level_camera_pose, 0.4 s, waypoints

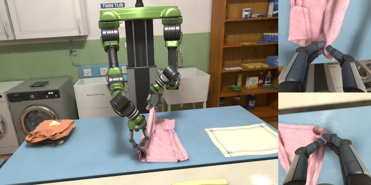R -33 536 825, 1 99 -15, -100 0 -9, 0, tips 0 -8 144, 12 4 146, -12 4 146. L 66 474 1157, -18 98 -1, -98 -18 -8, 0, tips 0 10 146, 12 -7 146, -12 -6 147. Base. Camera 1458, -2 31 95, 100 6 0
R492634456501599485400500491000t500500500i500500500m500500500 L517618539482598499402482492000t500500500i500500500m500500500 B500500500

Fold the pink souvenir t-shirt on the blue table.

R495636456t500525485i500479488m500480489 L526625540472596498404472491000t500472483i500520490m500522489
